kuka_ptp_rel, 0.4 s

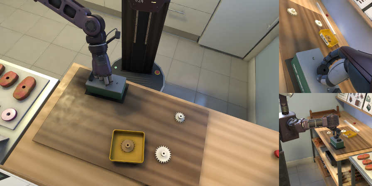R joints 108 51 -122 127 -129 51 -109, 460 -119 100, -1 -1 -100, 93 36 -1, 24, tips 13 22 104, 20 58 105, 6 59 105, -8 33 51, -18 33 46. Torso joints 613. Base. Camera 817 -14 665, -48 4 -88, -8 99 9

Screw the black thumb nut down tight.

PTP_REL {A1 4.62, A2 -17.98, A3 -5.02, A4 -2.31, A5 9.66, A6 24.53, A7 49.44}
GRIP(8.5)
SET_thumb({thumb_x 0.0, thumb_y 1.2, thumb_z -0.9})
SET_index({index_x 0.1, index_y -1.6, index_z 0.2})
SET_middle({middle_x 0.2, middle_y -0.9, middle_z 0.1})
SET_ring({ring_x 0.1, ring_y 0.9, ring_z -1.7})
SET_little({little_x -0.4, little_y 1.1, little_z -1.8})
